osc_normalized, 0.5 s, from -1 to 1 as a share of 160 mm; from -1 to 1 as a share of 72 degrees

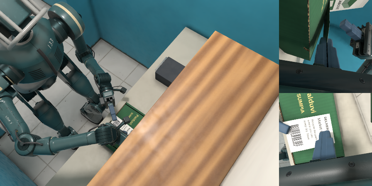R 567 -10 143, -1 42 -91, 100 3 1, 0. L 471 26 104, 82 -56 -12, 14 0 99, 0. Base. Camera 936 -243 1362, -32 31 -89, 78 63 -6

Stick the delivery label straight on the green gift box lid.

[0.001, 0.060, -0.185, 0.000, 0.000, 0.000, 1.00, 0.002, -0.001, -0.061, 0.000, 0.000, 0.000, 1.00, 0.000, 0.000, 0.000]
